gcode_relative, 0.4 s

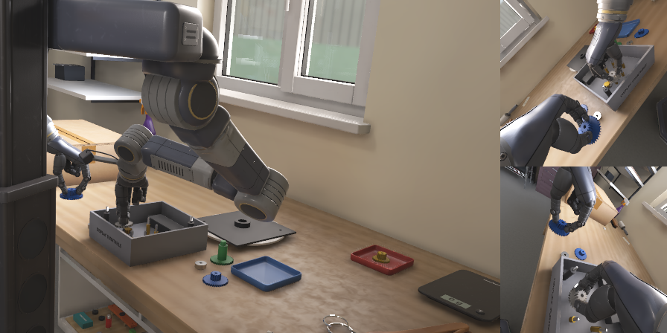R 363 59 71, 0 0 -100, 85 53 0, 11, tips 15 31 124, 24 55 126, 6 59 123, -10 43 56, -22 41 51. L 381 226 108, 0 0 -100, -67 74 0, 15, tips 15 -34 124, 23 -67 125, 6 -61 125, -10 -43 56, -22 -42 51. Base. Camera -739 -602 523, 93 29 -23, 32 -94 9

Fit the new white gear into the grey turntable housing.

T1 G91 G1 X-0.3 Y0.6 Z-3.8 A0.1 B0.0 C0.2 S0.0
T1 M100 (thumb) 0.0 -4.8 1.4
T1 M100 (index) 0.5 1.3 0.5
T1 M100 (middle) -1.0 1.2 0.5
T2 G91 G1 X0.0 Y0.0 Z0.0 A0.0 B0.0 C0.0 S0.2
